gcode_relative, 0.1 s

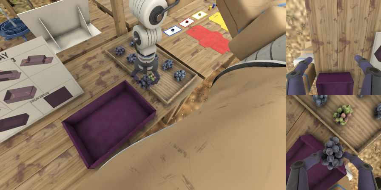R 319 -273 124, 0 -1 -100, -73 -68 0, 49, tips 0 -33 146, 0 32 147. L 302 322 191, 0 0 -100, 100 2 0, 111, tips 0 64 146, 0 -63 147. Base. Head -40 59. Camera 70 -44 584, 38 -33 -86, -65 -76 0

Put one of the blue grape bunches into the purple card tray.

T1 G91 G1 X9.4 Y29.0 Z-9.2 A0.0 B-0.3 C-3.4 S34.8
T2 G91 G1 X-0.5 Y0.3 Z0.0 A0.0 B0.0 C0.0 S111.0
